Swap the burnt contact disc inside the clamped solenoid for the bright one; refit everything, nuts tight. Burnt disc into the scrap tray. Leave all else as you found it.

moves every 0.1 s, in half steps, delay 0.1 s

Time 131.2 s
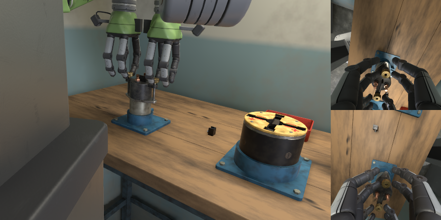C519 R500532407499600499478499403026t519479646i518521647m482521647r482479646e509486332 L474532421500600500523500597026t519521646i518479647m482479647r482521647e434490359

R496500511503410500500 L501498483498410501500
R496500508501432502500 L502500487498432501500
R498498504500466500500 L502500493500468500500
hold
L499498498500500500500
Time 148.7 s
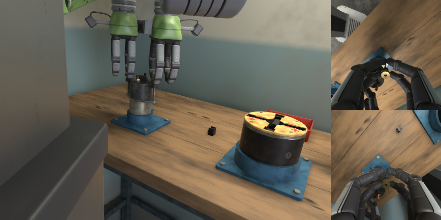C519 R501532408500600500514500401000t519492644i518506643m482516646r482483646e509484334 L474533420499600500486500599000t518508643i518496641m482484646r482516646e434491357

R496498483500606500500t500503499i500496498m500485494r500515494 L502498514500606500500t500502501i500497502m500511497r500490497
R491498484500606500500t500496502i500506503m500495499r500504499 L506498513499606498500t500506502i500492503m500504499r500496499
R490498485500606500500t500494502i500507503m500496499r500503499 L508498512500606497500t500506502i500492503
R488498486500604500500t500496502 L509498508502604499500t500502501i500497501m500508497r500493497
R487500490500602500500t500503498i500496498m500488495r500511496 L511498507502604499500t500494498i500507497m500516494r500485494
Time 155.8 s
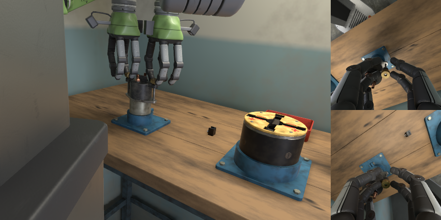C519 R500532410499600499545500411016t518484647i518517647m482518647r482481646e509484335 L475532418500600500455500589017t518516647i518483646m482482646r482518646e433491357

R499500496500512500500t500504499i500495498m500494498r500505499 L498500501500512500500t500498499i500503499m500504499r500496499
R500500494500522500500t500508497i500489495m500487495r500512496 L498500501500522500500t500495497i500508496m500510496r500490496
R502500490500554500500t500512494i500482491m500480491r500519491 L497500505500554500500t500490495i500514494m500517493r500483493
R501500486500588500500t500510495i500485493r500519491 L498498513500588500500t500489495i500515493m500519492r500481492
R499498483500602500500t500506497i500491496r500518492 L499498514500602500500t500493497r500481492
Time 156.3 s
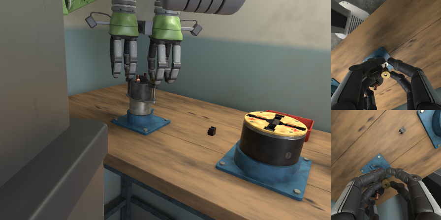C519 R501533409500600500523500403000t518492644i518506643m482516646r482483646e509483333 L474533419500600500477500597001t518509644i518492643m482484646r482516646e434492358

R496498483500606500500t500499500i500501501m500490496r500508497 L502498514502606499500t500498499i500504498m500514494r500486494
R493498482500606500500t500495502i500506503m500496499r500502499 L504498515502606499500t500505502i500494503m500504499r500496499
R490498485500604500500t500495502i500507503 L508498512500606500500t500506502i500492503m500503499r500497499
R487498488500606500500t500499501i500502501m500493498r500506498 L511498509500606500500t500504502i500494503
R487498490500604500500t500506497i500492496m500485494r500514495 L511498507502604499500t500497499i500503498m500511496r500490496
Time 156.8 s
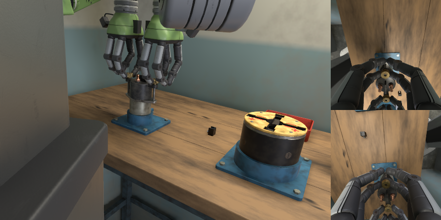C519 R499533405500600501432500427003t518489645i518509644m482516646r482482646e509488330 L475533423500600500569500573003t518510645i518491644m482482646r482516646e435491361

R486498493498592501500t500510495i500486493m500480491r500519492 L511498504502592499500t500491496i500513494m500518492r500482492
R489498496498574501500t500508496i500488494 L510498502500574500500t500491496i500514494m500519492r500481492
R493498498500542500500t500503499i500495498m500484494r500514495 L504498499500542500500i500509496
Rt500495502i500506503m500495499r500503499 Lt500501501i500499501m500509497r500491497
R499498498500502500500t500494502i500507503m500496499r500502499 L499496498t500505502i500492503m500503499r500497499
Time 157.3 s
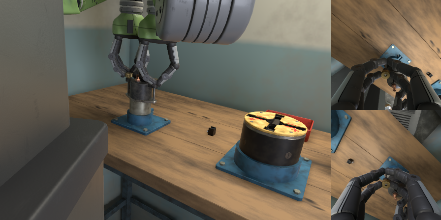C519 R497533403500600500400500493000t518493643i518505642m482516646r482484646e509492330 L478533425500600500600500507000t518507643i518495642m482484646r482516646e437490363

L499496498500500500500t500505502
Rt500503499i500497499m500488496r500510497 L499498498t500501500i500497501m500506498r500493498
Rt500507497i500491496m500485494r500514495 Lt500497498i500504498m500510496r500489496
R502498499500494500500t500503499i500495498m500490496r500510497 L499498498500494500500t500499499i500502499m500507497r500492497
R503498497500482500500t500493501i500507501m500498498r500502499 L496498498500482500500t500506501i500494501m500501499r500499499
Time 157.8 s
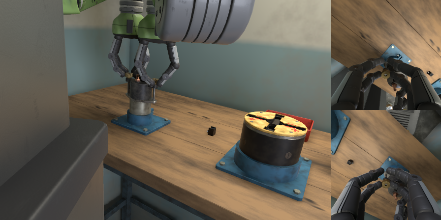C519 R496533403500600500400500494000t518491644i518507644m482516647r482483646e509492330 L478533425500600500600500507004t518510644i518490644m482483646r482517646e437490363

R508498501502448499500t500488503i500515504m500504500r500496501 L492498496500448500500t500511503i500488503m500496501r500504501
R513498502502412499500t500489503m500504500r500495501 L486498493500412500500t500510503i500489503m500496501r500504501
R512500505500396500500m500504500 L484498490500396500500m500496501r500504501
R511500507500394500500m500502500 L487498488500392500500m500498500r500502500
R509498511500392500500r500499500 L488500486500392500500t500501500e494510492
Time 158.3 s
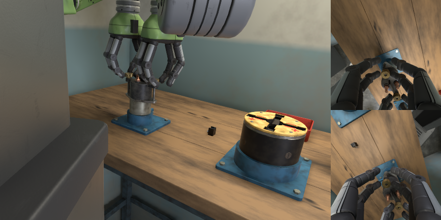C519 R499533405500600500421500439023t518480647i518519647m482521646r482480647e509489330 L476533424500600500580500561023t518520647i518480646m482480647r482520647e436491361

R506498513500392500500m500499500e501494510 L491500484500392500500m500501500e494508490
R502498514500392500500 L496498483500394500500m500501500
R500498516500394500500 L497498481500396500500
R499500511500406500500 L499500483498404501500
R496498508503420500500 L502498487498420501500
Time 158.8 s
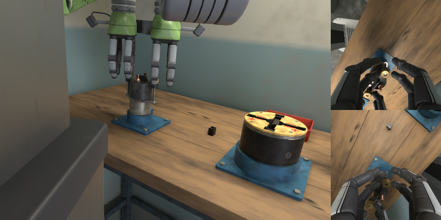C519 R501533409500600499510499400025t518479647i518520647m482521646r482479647e509486334 L474533420500600500491500600025t518521647i518480647m482479646r482521647e434492358

R497498505503452500500 L504498492500452500500
L500500494
R499498498
hold
Rt500504500i500497500m500498500r500503500 Lt500497500i500503500m500502500r500497500
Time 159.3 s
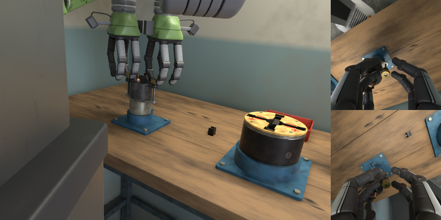C519 R500532410500600500546500411025t518479647i518520647m482520646r482479647e509484335 L475533418500600500454500589025t518521647i518480647m482479646r482521647e433491357

R500500497500502500500t500506500i500495500m500496500r500505500 L499498498500502500500t500494500i500505500m500505500r500495500
R500500497500504500500t500506500i500495500m500496500r500505500 L499498498500504500500
R499498498500504500500t500505500i500495500m500496500r500505500 L499498498500504500500t500495500i500505500m500505500r500495500
R499498498500506500500m500495500r500501500 L499498498500506500500t500498499i500502499m500503499r500498499
R499498496500512500500t500504498i500495498m500495498r500506498e500486497 L497498500500512500500t500495498i500507497m500509497r500491497e501502502
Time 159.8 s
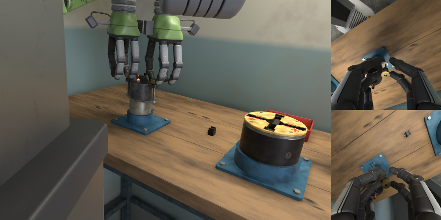C519 R500532410500600500544500410012t518486647i518515647m482518647r482483647e509484335 L474533418500600500456500590013t518514647i518485647m482482647r482517647e433491357

R500498494500522500500t500500499i500499500m500495500r500505500 L498498501500522500500t500491495i500513494m500516493r500484493
R501498489500554500500t500499500m500495499r500505499 L498498507500554500500t500489494i500517492m500520491r500480491
R500498484500588500500m500494500r500506499 L496498511500588500500t500492496i500512494
R499500483500602500500m500493499r500507498 L499498514502602499500t500498499i500504498m500515494r500485494
R496500483500606500500m500493498r500508498 L502498514502606499500t500505503i500494503m500504499r500495499
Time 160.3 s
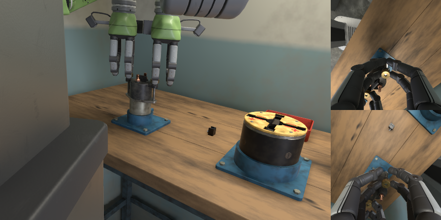C519 R501532408499600500494500400010t518487647i518513647m482517648r482483648e509484333 L474533420499600499506501600000t518507643i518495642m482484646r482516646e434491358

R493500482500606500500m500492498 L506496513500606500500t500506502i500492503m500503499r500497499
R490500485499606498500m500491497r500509497 L508498512500606500500t500504502i500494503m500504499r500496499
R487500488499606498500m500491497 L511498509502606499500t500497499i500503499m500511496r500489496
R487500490500602500500m500490497r500510497 L511498507502602499500t500491496i500513494m500519492r500482492
R486500493500590500500m500490496r500511496 L511498504500592500500t500491496i500514494m500520492r500481492
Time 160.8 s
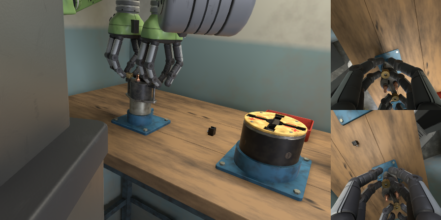C519 R498532404500600500413500451010t518487647i518513647m482517648r482483648e509489330 L476533424500600500587500549003t518510645i518491644m482483646r482516646e436491361

R488500495500574500500m500489496 L510498502500574500500i500509496m500519492
R493500498498544501500m500488496r500512496 L504498499500544500500t500501501i500499501m500510497r500490497
Rm500488495r500512495 Lt500505502i500492503m500503499r500496499
R499498498500502500500m500487495r500513495 L499498498i500493503
Rr500513495 Lt500502500i500497500m500507497r500493497
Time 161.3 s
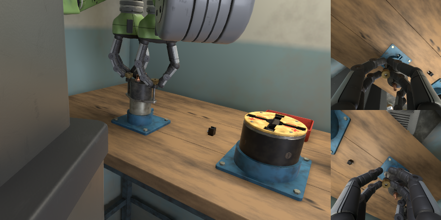C519 R497532403500600500400500494010t518487647i518513647m482517648r482484647e509491330 L478533425499600500600501506002t518510645i518492644m482483646r482517647e437490363

Rm500486495r500514495 Lt500494498i500508496m500515494r500485494
Rt500497500i500503500m500489495r500511495 Lt500492496i500512494m500518492r500482492
R500498497500494500500t500493500i500507500m500494495r500506495 L499498498500494500500t500497499i500505498m500513495r500487495
R502500499500482500500i500507500r500505495 L496498498500482500500t500507502i500492503m500503499r500497499
R507498502500448500500m500495496r500504496 L490498495502448499500t500513503i500485504m500496500r500504500
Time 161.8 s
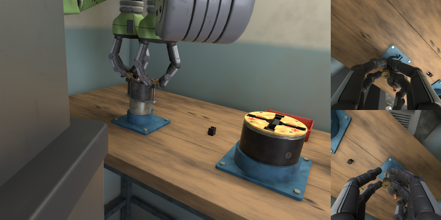C519 R497533403500600500401500490019t518482647i518517647m482517646r482484646e509491330 L478533425499600500599501510000t518508643i518495642m482484646r482516646e437490363

R513496502500414500500m500496497r500504497 L486498493502414499500t500512503i500486505m500495501r500505501e492512496
R514496504503398500500r500503498 L484498490500398500500i500490502e495510497
R512496508503394500500m500496498r500502499e502494499 L485498489500394500500i500496501e493502495
R509498511500394500500m500497499r500502499e501476507 L490498485500394500500e496500495
R506498513500394500500m500498499r500501500 L491500484500394500500
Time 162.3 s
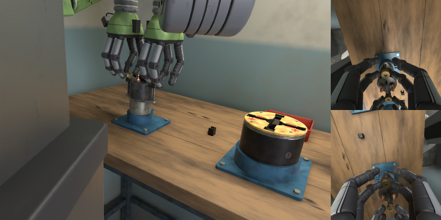C519 R500532405499600500441500419025t518480647i518520647m482518645r482483644e509489330 L475532423500600501559500581025t518521647i518480646m482479647r482521647e435492361

R503498513500396500500m500498500 L494500484500396500500
R500498513502398499500m500499500r500500501 L499500483500398500500
R499498511502406499500r500500501 L501498483500406500500r500500499
R496500508500422500500m500500501r500499501 L501498486499420498500
R497500505501454502500 L501498492499454498500
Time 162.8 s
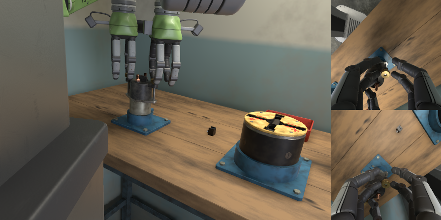C519 R501532409500600499530499405025t518480647i518520647m482518645r482481646e509483334 L474532419500600500470500595025t518521647i518480646m482479647r482521647e434493357

R498498501501484502500m500502502r500499501 L500500497500484500500
Rm500502501
Rm500502501r500499501
Rt500503500i500497500m500497500r500503500 Lt500497500i500503500m500504500r500498501
R499500498502502499500t500505500i500494500m500495500r500505500 L497498497500502500500t500495500i500505500m500506500r500496501
R499500498502504499500t500505500r500506500 L497498497500504500500t500495500r500496500
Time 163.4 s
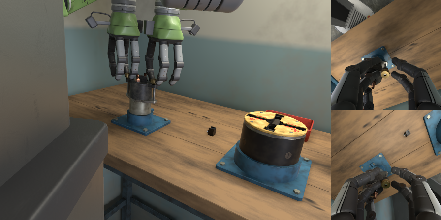C519 R500532410499600500543500410022t518481647i518519647m482519647r482481647e509482334 L474533419500600500457500590023t518519647i518481647m482480647r482520647e434493357

R499498496500504500500t500505500i500495500m500499500r500501500 L499498498500506500500t500495500i500505500m500501500r500494500
R499498496500506500500t500502499i500496498m500494498r500506498 L499498498500506500500t500498499i500502499m500504498r500497499
R500500497500512500500t500506497i500490495m500487495r500513494 L500498500500510500500t500495498i500507497m500510496r500491497
R499500496500522500500t500510495i500484492m500481492r500520491 L498498501500522500500t500491496i500513494m500518493r500484493
R499498490500554500500i500486493m500480491r500520491 L497498505500554500500t500489495i500516493m500521491r500480491
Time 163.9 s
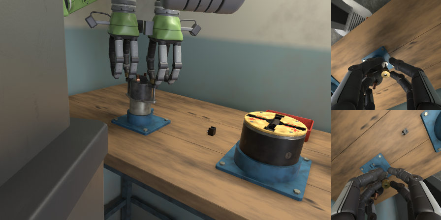C519 R501533410500600500535500406005t518489645i518509644m482516646r482483646e509483334 L474533419500600500465500594008t518512645i518488645m482483647r482517647e434493357

R500498484500586500500i500491496 L496498511500586500500
R499498483500600500500t500501499i500498499m500484494r500515494 L499498514500600500500t500498499i500504499m500516494r500485494
R496496483500604500500t500495502i500507503m500495498r500505498 L502498514500604500500t500505502i500493503m500506498r500495498
R491496484500604500500t500494502i500508504m500496499r500504499 L505498512502604499500t500506502i500492503m500505498r500496499
R490498485500604500500i500507503 L506498510502604499500
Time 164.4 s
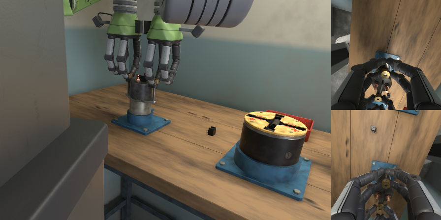C519 R500533406500600500454500411001t518490644i518507643m482516646r482483646e509487331 L475533422499600500546501589001t518510644i518493643m482483647r482517646e435492360

R487498488500602500500t500502499i500497499m500488496r500512496 L511498509500604500500t500498499i500503499m500512496r500489496
R487498490498600501500t500509496i500488494m500481492r500519492 L512498508500602500500t500491496i500513494m500519492r500481492
R486498493498590501500t500510496i500487494m500480491r500521491 L511498504502590499500t500490496i500514494m500521492r500480492
R489498496500572500500 L508496501502572499500m500520491r500481492
R493498498500542500500t500501500i500497499m500484494r500515494 L504496499500542500500t500498499i500503499m500516494r500485494
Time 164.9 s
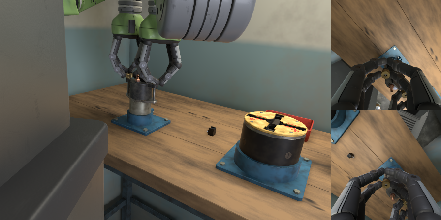C519 R497533403500600500402500481000t518492643i518504642m482516646r482484646e509491330 L478533425500600500598500519000t518507643i518495642m482484646r482516646e437491362

Rt500494502i500507503m500495498r500505498 L502498499t500505502i500493503m500506498r500495498
R499498498500502500500t500493502i500509503m500496498r500504498 Lt500506502i500492503m500505499r500496499
Rt500495502i500507503r500504499
Rt500500501i500501500m500492497r500508497 Lt500501500i500499500m500508497r500492497
R500498497500494500500t500499500i500501500m500495498r500505498 L499498498500494500500t500501500i500499500m500505498r500495498
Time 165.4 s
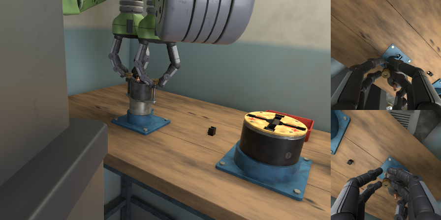C519 R497533403500600500400500493010t518486645i518512645m482517646r482483646e509492330 L478533425500600500600500507008t518513645i518488645m482483647r482517647e437491363

R503498497500482500500t500496501i500505501m500500499r500500499 L497498497500482500500t500505501i500495501m500500499r500500499
R508498501500448500500t500493501i500509502m500503500r500496500 L490498495500448500500t500508502i500491502m500496500r500503500
R513498502500414500500t500494501i500509502m500503500 L486498493500414500500i500491502m500496500r500504501
R512498505500398500500m500503501r500496501 L484500490500398500500
R511498507500396500500r500498500 L485498489500396500500r500502500
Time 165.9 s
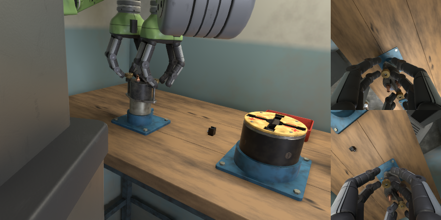C519 R499532404500600500414499448023t518480646i518519646m482520646r482480646e509490330 L476532424500600500586500552023t518520647i518481646m482480647r482520647e436491362

R509500511502394499500m500501500r500499500 L488498486500394500500i500499500
R506500513503394500500 L491500484500394500500e492506488
R503498513500396500500 L496500483500396500500e497508490
R500498513500398500500 L499498483500398500500e498506491
R498498513500406500500 L500498484500406500500
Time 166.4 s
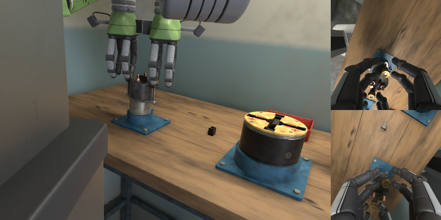C519 R501532408500600499497499400025t518479646i518521647m482521646r482479646e509486333 L474532420500600500503500600025t518520647i518479647m482479647r482521646e434493359

R498498510502422499500 L501500486498420501500
R498498504501454502500 L501500492498454501500
R499500498501484502500
R499498498 L500498497500498500500
hold
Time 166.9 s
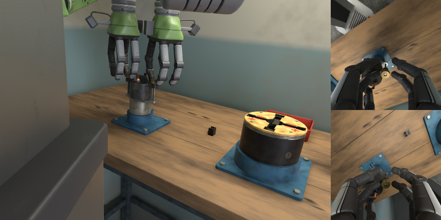C519 R500533410499600500543500410025t518479646i518521647m482521646r482479646e509483334 L474533418500600500457500590025t518520647i518479647m482479647r482521646e434493357

hold
R499498498500502500500t500502500i500497500m500498500r500502500 L497500500500502500500t500497500i500503500m500503500r500498500
R499498498500504500500t500505500i500495500m500496500r500504500 L497500500500504500500t500495500i500505500m500506500r500496500
R500500497500504500500m500496500 L499498498500504500500t500495500r500496500
R500500497500506500500t500504500i500495500m500496500r500504500 L499498498500506500500t500495500i500505500m500506500r500496500
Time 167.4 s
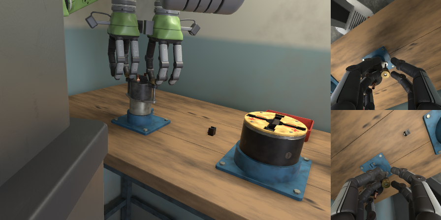C519 R500532410499600500541500409019t518482646i518518647m482519646r482481646e509483334 L474533418500600499459500591019t518517647i518482647m482482647r482519646e434493357

R499498496500512500500t500504500i500496500m500495500r500504500 L497498500502512499500i500504500m500500499r500496500
R500498494500522500500t500501500i500499500m500499500r500501500 L498498501502522499500t500498499i500502499m500504498r500498499
R501500489500554500500t500503499i500495498m500493498r500506498 L497500505500554500500t500495498i500507497m500511496r500492497
R500500484499586498500t500507497i500488495m500487495r500513495 L496498511500586500500t500491496i500513494m500518493r500485494
R499500483499600498500t500512494i500482491m500480491r500520491 L499498514500600500500t500489495i500516493m500521491r500480492
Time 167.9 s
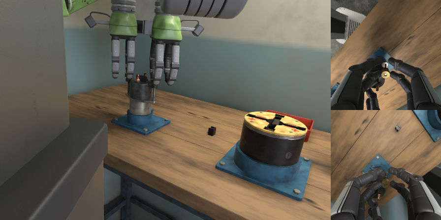C519 R501532408499600500511500401009t518487646i518512646m482516647r482482647e509484333 L474533420500600500489500599006t518511645i518489645m482484646r482517646e434493358

R497498484500602500500t500509495i500486493 L502498514500602500500
R493498485500604500500t500505497i500492496m500482492r500519492 L506498513502604499500t500497498i500505498m500516493r500485494
R490498485500604500500t500499501i500501501m500491497r500510497 L509498511502604499500t500504501i500495502m500506498r500496498
R487498488500604500500t500495502i500507503m500497499r500503499 L511496509500604500500t500505502i500493503m500505499r500497499
R487498490500602500500t500495502i500507503 L512498505500602500500
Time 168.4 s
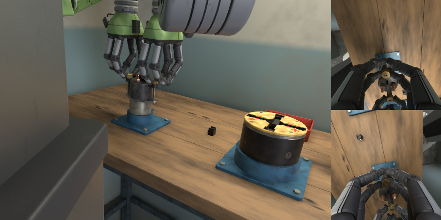C519 R499533404500600500424500435000t518491644i518505643m482516646r482483646e509489330 L476533424500600500576500565000t518509644i518493643m482484646r482517646e435492361

R488498492500590500500t500499501i500502501m500493498r500507498 L513498502502590499500t500497499i500503498m500512495r500489496
R489498496500572500500t500506497i500492496m500486494r500515494 L510498502502572499500t500491496i500513494m500520492r500481493
R493498498500542500500t500510496i500486494m500480492r500519492 L504498499500542500500t500490496i500514494m500521491r500480492
Ri500489494 L502498499500514500500t500494497i500509496r500481492
Rt500502499i500496498m500485494r500514494 Lt500501500i500499500m500511496r500490496
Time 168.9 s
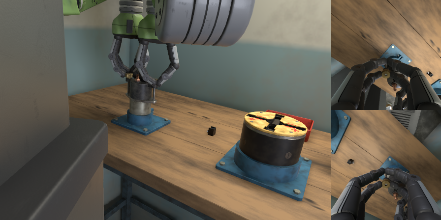C519 R497533403500600500400500493000t518492643i518504642m482516646r482484646e509492330 L478533425500600500600500507000t518507644i518495642m482485646r482517646e437491363

R500498497500500500500t500495502i500507503m500496499r500504499 Lt500505502i500493503m500505499r500496499
Rt500494502i500508503m500497499r500503499 Lt500505502
R502498499500494500500t500493502i500509503m500498499r500501499 L499498498500494500500t500506502i500492503m500503499r500498499
R502498499500482500500t500493501i500509502m500501499r500498500 L497498497500482500500t500507501i500492502m500499499r500501500
R507500499500448500500t500493501i500509502m500503500r500496500 L490498495500448500500t500508501i500491501m500496499r500503500
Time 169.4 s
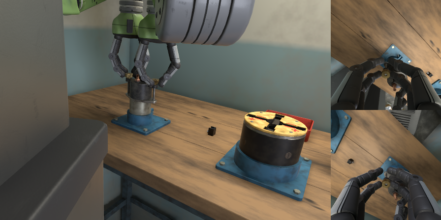C519 R497532403500600500401500490010t518486645i518512645m482518647r482483646e509492330 L478533425500600500599500510009t518513646i518488645m482483647r482518646e437491363

R513500502500414500500t500494501i500507501m500503500 L486498493500414500500t500507501i500493501m500496500r500503500
R512498505500398500500i500505501 L484500490500398500500m500496500
R511498507500394500500 L487500488500394500500m500498500
R509498511500394500500e501476507 L488498486500394500500e496502495
R506498513500396500500 L491498484500396500500e495508491
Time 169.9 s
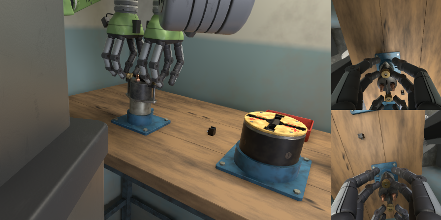C519 R500533405499600500442499419025t518479647i518520647m482521646r482479646e509489331 L475533423500600500558500581025t518521647i518480647m482479646r482521646e435492361

R503498513503396500500 L494500484500396500500
R500500513503396500500 L497500484500396500500
R499498511500406500500 L500498484500406500500
R498498510500422500500 L503498485498422501500
R497498505502454499500 L502498490498454501500
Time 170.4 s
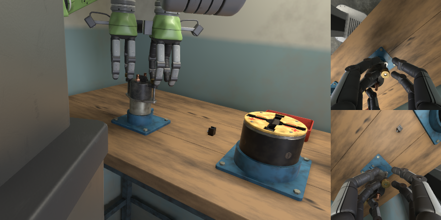C519 R501532409499600499531499405025t518479647i518521647m482521646r482479646e509483334 L474533419500600500470500595025t518521647i518480647m482479646r482521646e434493357

L499500496500484500500
L499498498
hold
Rt500503500i500497500m500498500r500502500 Lt500497500i500503500m500502500r500498500
Rt500505500i500495500m500495500r500504500 L499500498500502500500t500494500i500505500m500504500r500495500
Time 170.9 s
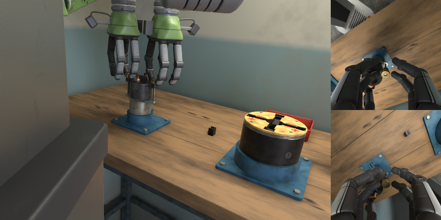C519 R500532410500600500543500410025t518479647i518521647m482521646r482479646e509483334 L474532418500600500457500590025t518521647i518480647m482479646r482521646e434492357

R500500497500504500500i500495500 L499500498500504500500i500505500m500504500
Rt500505500i500495500m500495500r500504500 L499498498500504500500t500495500i500505500m500504500r500495500
R499498498500506500500t500501500i500498500m500499500r500501500 L500498500500506500500m500504500r500499500
R500498497500512500500t500504499i500494498m500494498r500506498 L500498500500512500500t500498499i500503499m500503499r500497499
R500500494500522500500t500507496i500488494m500487494r500513495 L498498501500522500500t500495498i500508497m500509497r500491497
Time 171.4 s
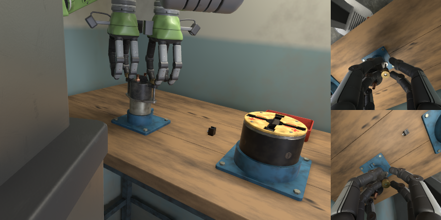C519 R500532410500600500539500408013t518485647i518515647m482517647r482482647e509483334 L474533419500600500461500592012t518514647i518486647m482482647r482517647e434492357

R501500489500554500500t500512494i500482491m500480491r500519492 L498498507500554500500t500490495i500514493m500516493r500483493
R500498484500586500500i500486493 L498498513502586499500t500488495i500516492m500519492r500480491
R499498483500600500500t500505498i500492497 L500498513502600499500t500492496m500519492
R496498483500602500500t500498501i500502501m500491497r500509497 L503496513500602500500t500497499i500505498m500515494r500485494
R493498485500604500500t500494502i500508503m500497499r500503499 L505496512500604500500t500504502i500495503m500504499r500495499
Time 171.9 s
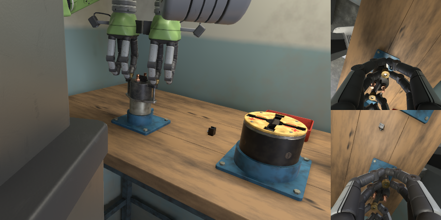C519 R501533407500600500473500404000t518492643i518504642m482515646r482483646e509486332 L474533422500600500527500596000t518507644i518495642m482484646r482516646e434492359

R491498487500604500500t500495502 L508498509502604499500t500505502i500494503m500503499r500496499
R488498486500604500500t500499501i500503501m500493498r500506498 L509498508502604499500
R485498489500602500500t500506498i500492497m500485494r500514495 L511498507500602500500t500497499i500504498m500511496r500489496
R486498493500590500500t500510496i500486494m500480492r500518492 L511498504500590500500t500491496i500512494m500518493r500481492
R489498496500572500500i500488495 L508498501500572500500t500490495i500514493m500519492r500480491
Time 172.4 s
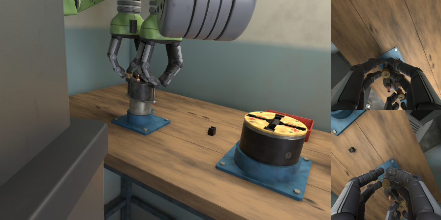C519 R498533404500600501405500468000t518491644i518506643m482516646r482484646e509490330 L477533425500600500595500533001t518509645i518492644m482483646r482516647e436491362

R493498498500542500500t500505498i500493497 L504498499500542500500i500509495
Rt500498500i500502501m500490496r500508497 L502498499502516499500t500501500i500500501m500509496r500490496
Rt500494502i500508503m500496499r500502500 Lt500506502i500493503m500503499r500496499
Ri500508503
L497498497500498500500
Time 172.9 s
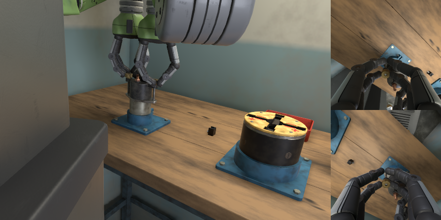C519 R497533403500600500400500493003t518489644i518508644m482517646r482483646e509492330 L478533425500600501600500506002t518510645i518492644m482483646r482517647e437491362

R500500497500494500500t500497501i500505501m500497499r500501499 L497498497500494500500t500503501i500495501m500502499r500497499
R502500499500482500500t500495501i500507501m500501500r500499500 L496498498500482500500t500506501i500493501m500499500r500501499
R507498499500448500500t500493501i500508501m500503500r500497500 L492498496500448500500t500508501i500491501m500497500r500503499
R513498502500414500500i500507501m500503500r500497500 L486498493500414500500i500493501m500497500r500504500
R512500505500398500500i500504501m500503500 L485500489500398500500m500497500
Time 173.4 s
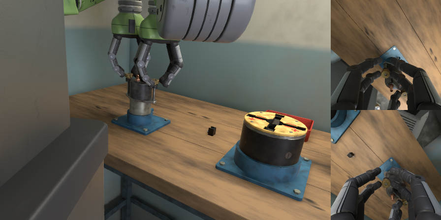C519 R498532404500600500406500465020t518481646i518518646m482519647r482481646e509491330 L477532425500600500594500534020t518519646i518482646m482481646r482519646e437491362

R511498507500396500500 L487498488500394500500m500498500r500502500
R511498509500396500500m500501500 L488498486500394500500m500499500
R506498513500396500500 L490498485500396500500e492506491
R502498514502394499500e499476511 L494500484500396500500e496508493
R500498513502396499500 L499500483500396500500e496506493
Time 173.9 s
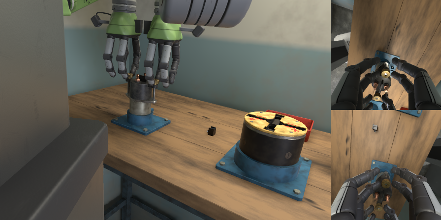C519 R501533407499600499477499403025t518479646i518521647m482521647r482480646e509487332 L474532421500600501523499597025t518520646i518480646m482479646r482521646e434492359

R499500511500406500500 L501498483500404500500
R498498510501422502500 L501498486499422498500
R497498505501454502500 L501500492499454498500
hold
hold
